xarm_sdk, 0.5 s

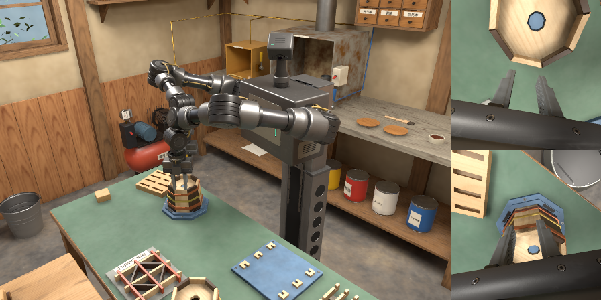R 424 -172 155, 0 0 -100, -82 57 0, 32. L 510 -46 155, 0 0 -100, -82 57 0, 32. Base. Camera 973 1084 920, -46 -77 -45, -85 53 -3
right.set_servo_cartesian([424.3, -171.6, 154.8, 179.8, 0.0, -125.1])
right.set_gripper_position(247)
left.set_servo_cartesian([510.5, -46.5, 154.7, -179.9, 0.2, -125.1])
left.set_gripper_position(251)
base.move(0.0, 0.0, 0.0)

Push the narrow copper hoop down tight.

right.set_servo_cartesian([424.9, -170.8, 153.0, 179.9, 0.0, -125.6])
left.set_servo_cartesian([510.8, -49.1, 151.6, -179.8, -0.1, -125.4])
